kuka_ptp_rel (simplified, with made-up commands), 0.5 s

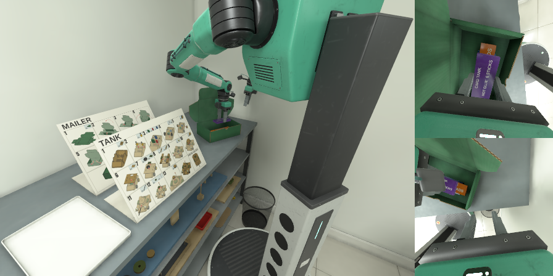R joints 92 41 -124 104 77 -50 30, 570 -215 199, 13 8 -99, 61 -80 1, 37. L joints 70 7 -105 72 75 -69 -12, 578 -42 111, 0 0 -100, -99 -13 0, 47. Torso joints 893. Base. Camera -410 548 547, 80 -40 -45, -43 -90 3

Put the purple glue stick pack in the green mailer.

L: PTP_REL {A1 -3.19, A2 -1.74, A3 -2.06, A4 -5.36, A5 -0.71, A6 3.71, A7 -1.84}
L: GRIP(44.3)
